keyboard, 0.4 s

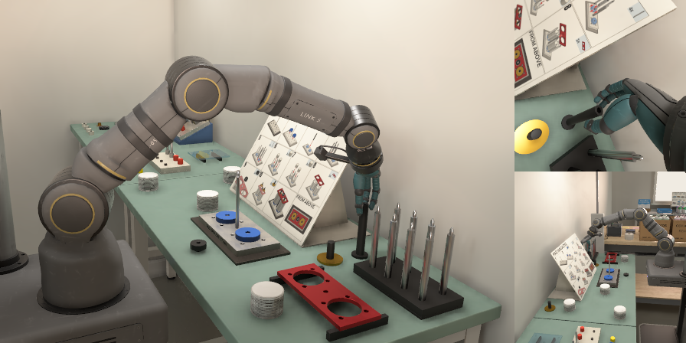R 237 376 1016, 0 100 -1, 54 1 84, 35, tips 13 15 105, 20 62 106, 5 62 105. Base. Camera 1340, 1 29 96, 100 -3 0

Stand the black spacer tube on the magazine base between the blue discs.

> f1 x5 middle 0 -2 0
